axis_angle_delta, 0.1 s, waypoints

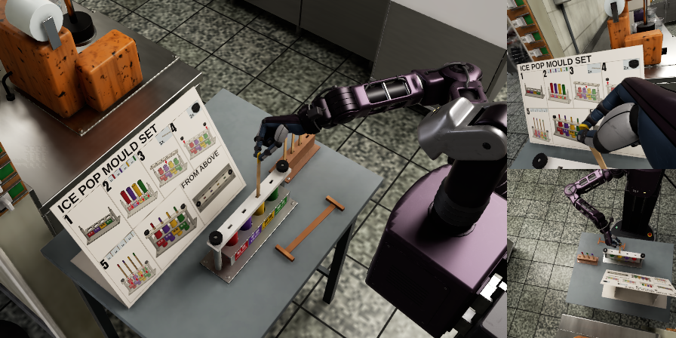R 467 -40 289, -6 81 -58, 100 4 -5, 0, tips 13 31 104, 14 43 105, 5 37 60, -8 34 53, -18 33 48. Base. Camera -35 510 1220, 41 -44 -80, -72 -69 1

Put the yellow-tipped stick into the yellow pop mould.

position: 0.0 -0.1 -0.7; rotation: 0.44 -0.90 -0.07 0.5; thumb: 0.0 0.2 0.0; index: 0.0 -0.3 -0.1; middle: 0.0 0.0 0.1; ring: 0.0 0.0 0.0; little: 0.0 0.0 0.0
base: 0.0 0.0 0.0
